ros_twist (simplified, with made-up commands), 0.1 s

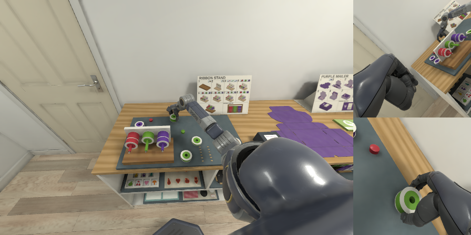R 650 -376 55, 1 0 -100, 100 -1 1, 56, tips 15 11 124, 24 82 126, 6 82 125, -9 40 58, -21 39 53. L 438 343 348, 24 -35 -91, -52 74 -42, 0, tips 21 -44 80, 18 -47 124, 6 -44 74, -10 -40 66, -22 -39 60. Base. Head -33 42. Camera 104 -45 633, 62 -40 -67, -54 -84 0

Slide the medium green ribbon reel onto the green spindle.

right_twist: {linear: {x: 0.030, y: 0.087, z: 0.198}, angular: {x: -0.13, y: -0.46, z: -0.14}}
right_gripper: {position: 0.041}
right_thumb: {thumb_x: 0.000, thumb_y: 0.000, thumb_z: 0.000}
right_index: {index_x: 0.000, index_y: 0.000, index_z: 0.000}
right_middle: {middle_x: 0.000, middle_y: 0.000, middle_z: 0.000}
right_ring: {ring_x: 0.000, ring_y: 0.000, ring_z: 0.000}
right_little: {little_x: 0.000, little_y: 0.000, little_z: 0.000}
left_twist: {linear: {x: 0.000, y: 0.000, z: 0.000}, angular: {x: 0.00, y: 0.00, z: 0.00}}
left_gripper: {position: 0.000}
left_thumb: {thumb_x: 0.000, thumb_y: 0.000, thumb_z: 0.000}
left_index: {index_x: 0.000, index_y: 0.000, index_z: 0.000}
left_middle: {middle_x: 0.000, middle_y: 0.000, middle_z: 0.000}
left_ring: {ring_x: 0.000, ring_y: 0.000, ring_z: 0.000}
left_little: {little_x: 0.000, little_y: 0.000, little_z: 0.000}
cmd_vel: {linear: {x: 0.000, y: 0.000}, angular: {z: 0.00}}
head: {pan: 0.00, tilt: 0.00}
